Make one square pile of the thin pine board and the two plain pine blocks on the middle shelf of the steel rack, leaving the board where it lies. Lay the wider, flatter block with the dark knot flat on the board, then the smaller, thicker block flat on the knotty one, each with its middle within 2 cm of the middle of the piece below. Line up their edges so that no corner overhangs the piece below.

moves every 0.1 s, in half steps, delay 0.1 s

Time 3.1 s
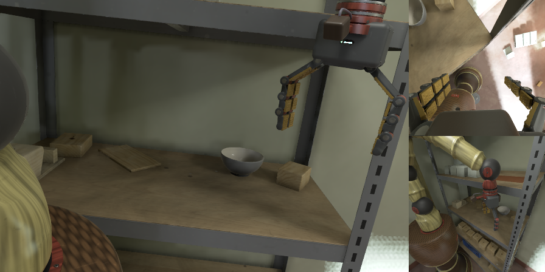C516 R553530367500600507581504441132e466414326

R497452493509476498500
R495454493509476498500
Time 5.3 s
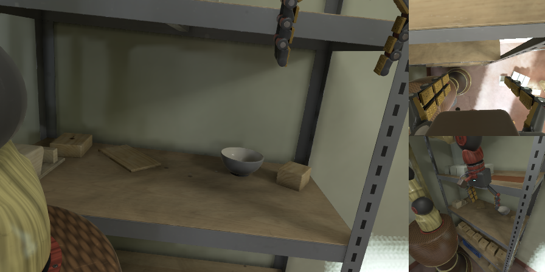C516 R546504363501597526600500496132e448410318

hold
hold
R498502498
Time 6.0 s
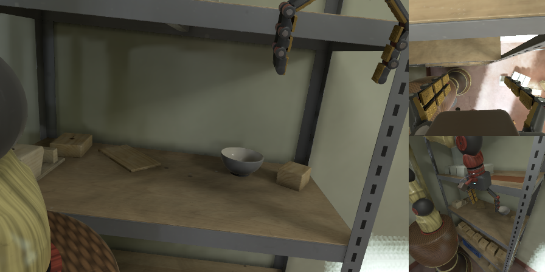C516 R546507363501597526600500496132e448412318

R498542498e504542501
R498548498e506542501
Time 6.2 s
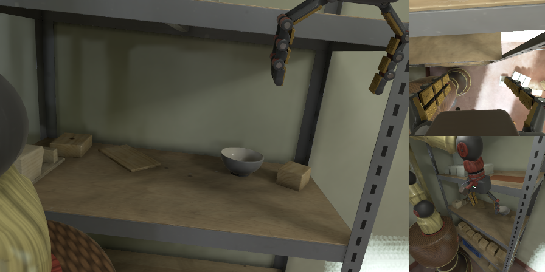C516 R546512363501597526600500496132e448416318

R498548498e506542501
R498542498e504542501
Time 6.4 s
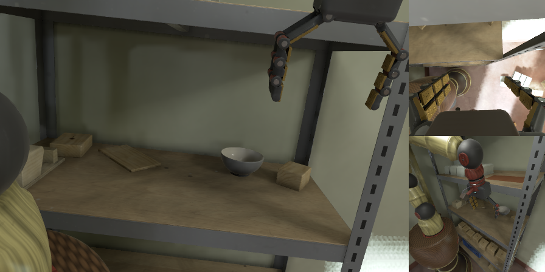C516 R546517363501597526600500496132e448421318

R498540498e504542501
R498536500e502540500
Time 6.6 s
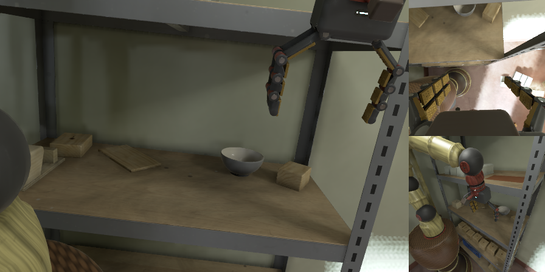C516 R546522363501597526600500496132e449426318

R498536500e502540500
R498538498e502540500
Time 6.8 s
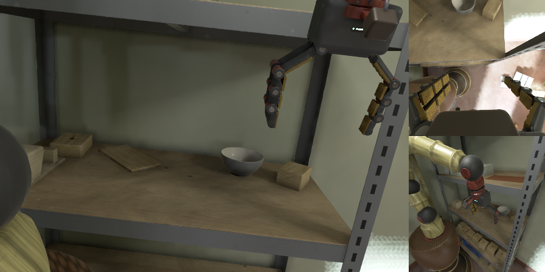C516 R546527363501597526600500496132e449430318

R498538498e502540500
R498536498e502540500
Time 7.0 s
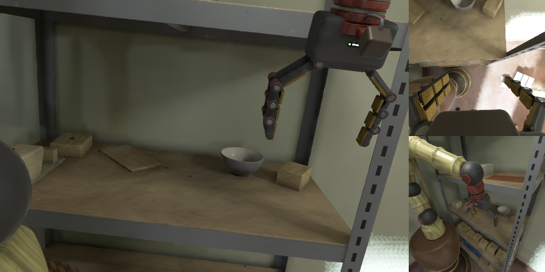C516 R546531363501597526600500496132e449435318

R498538500e502540500
R498536500e502540500
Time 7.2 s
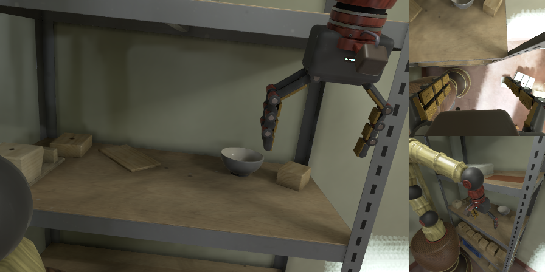C516 R546536363501597526600500496132e449439318

R498536498e502540500
R498538498e502540500
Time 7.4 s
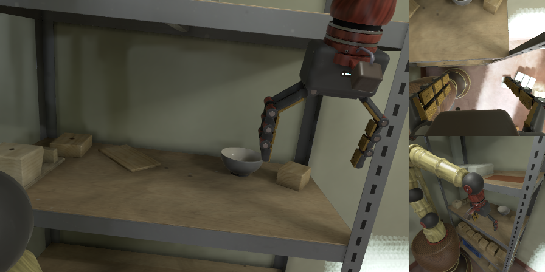C516 R546540363501597526600500496132e449444318

R498538498e502540500
R498534500e502540500
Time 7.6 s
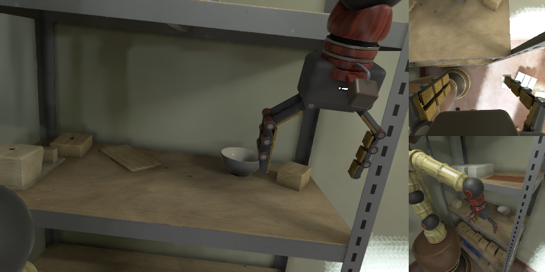C516 R546545363501597526600500496132e449448318

R498534498e502540500
R498538498e502540500
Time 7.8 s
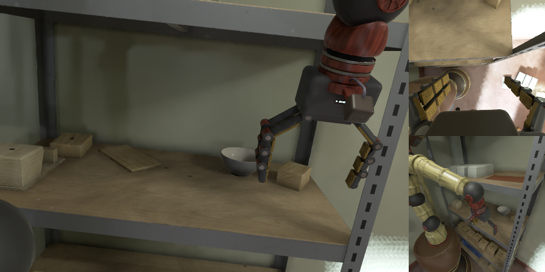C516 R546549363501597526600500496132e449452318

R498540498e504540501
R498538500e504540501
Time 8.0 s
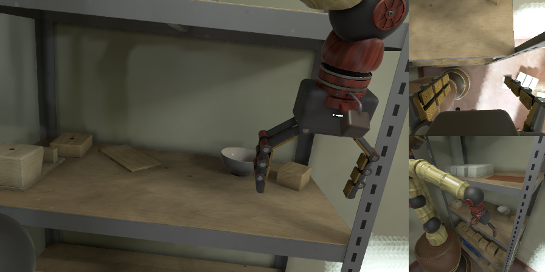C516 R546553363501597526600500496132e449457318

R498534500e502540500
R498534498e502540500
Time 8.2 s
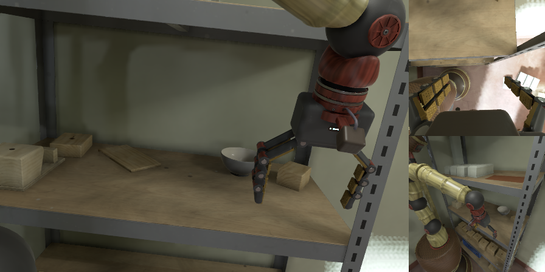C516 R546558363501597526600500496132e449461318

R498536498e502540500
R498538498e504540501
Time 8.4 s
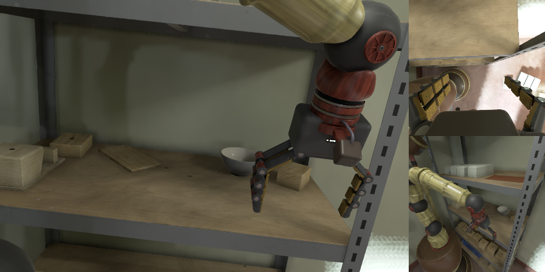C516 R546562363501597526600500496132e449466318

R498538500e504540501
R498534500e502540500
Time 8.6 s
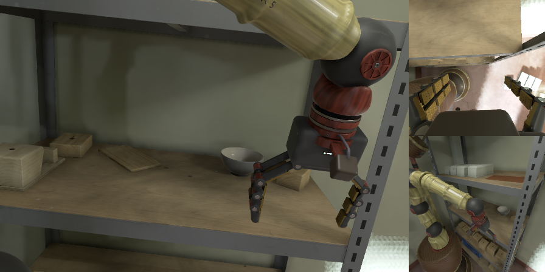C516 R546566363501597526600500496132e449470318

R498528498e500540500
R498520498e500534500
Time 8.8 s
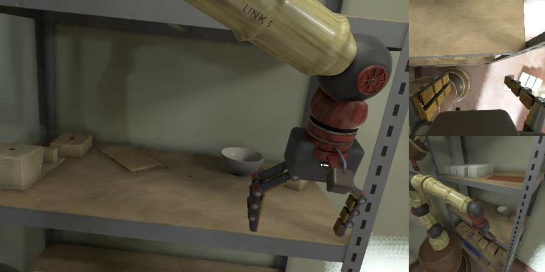C516 R546570363501597526600500496132e449474318

R500512498e502520500
hold
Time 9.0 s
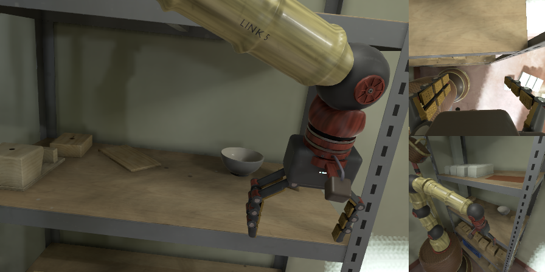C516 R546573363501597526600500496132e448478318

hold
hold
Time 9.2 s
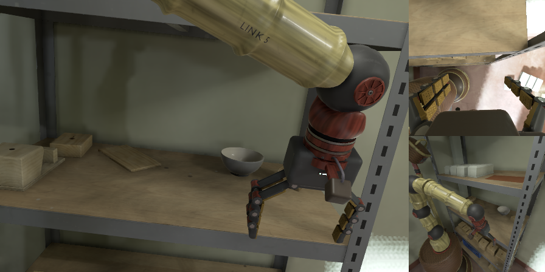C516 R546573363501597526600500496132e448479318

hold
R498498500
R494498501
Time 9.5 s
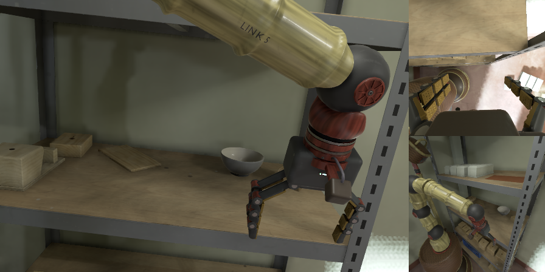C516 R546573363501597526600500496132e448479318

R475500512504502499500
R453502524509504498500
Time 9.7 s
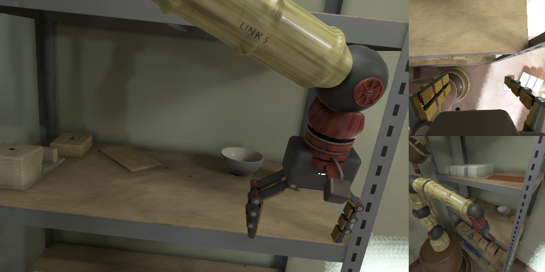C516 R545573363501597526600500496132e448479318

R430500538511506498500
R416498547512506500500
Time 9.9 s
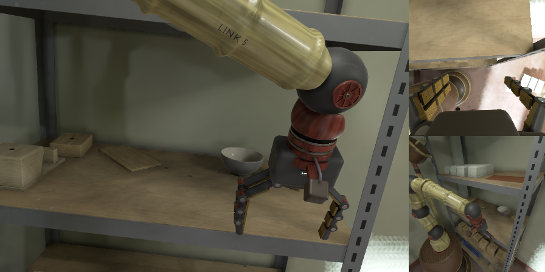C516 R539574367502596529600499494132e443479317

R410496554512504500500
R410494556512504500500
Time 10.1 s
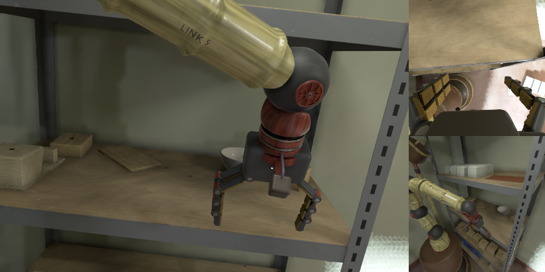C516 R529574373504594534600499491132e436480314

R410492556514504501500
R410492556514502501500
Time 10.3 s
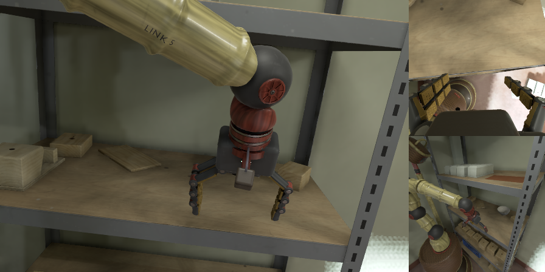C516 R520573379505593537599499490132e428481310

R410492558512502500500
R410492558512502500500
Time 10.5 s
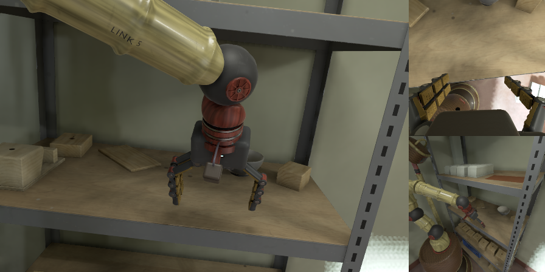C516 R510573386506591541599499488132e422482304

R410492558512500500500
R412492559514500501500
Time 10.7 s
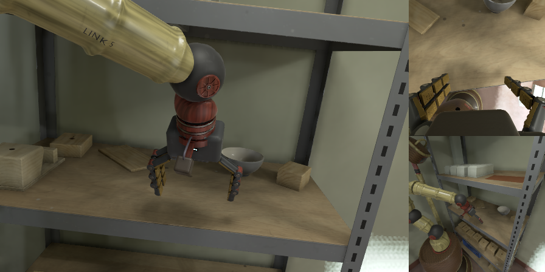C516 R500572393507589545599499487132e419484298

R412494559514500501500
R411496560514500501500
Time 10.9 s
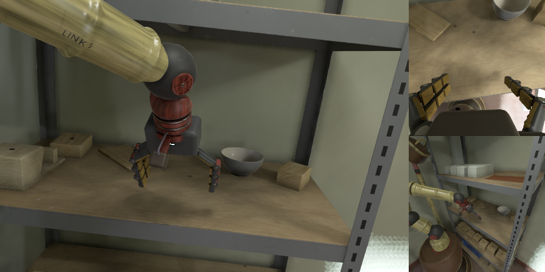C516 R491572399508587549599499486132e419485291

R415498563514500501500
R417502564516500501500
